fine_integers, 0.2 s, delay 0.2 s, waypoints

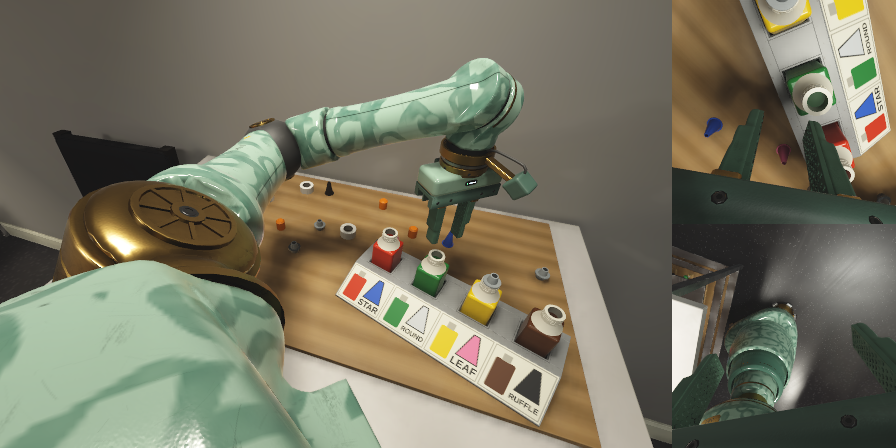R 366 -319 267, 0 1 -100, -22 -98 -1, 110. L 440 331 142, -1 -5 -100, -99 15 0, 35. Base. Head 63 42. Camera 113 75 497, 33 66 -67, 89 -45 0
36626,-31917,26704,-31147,3489,47,11000,43993,33085,14172,20222,-23473,496,3537,0,0,0,11044,7320

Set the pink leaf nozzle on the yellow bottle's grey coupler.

36657,-31897,26727,-31197,3395,55,11000,43701,36830,13077,16799,-25655,638,3537,-24,5,4,11037,7319
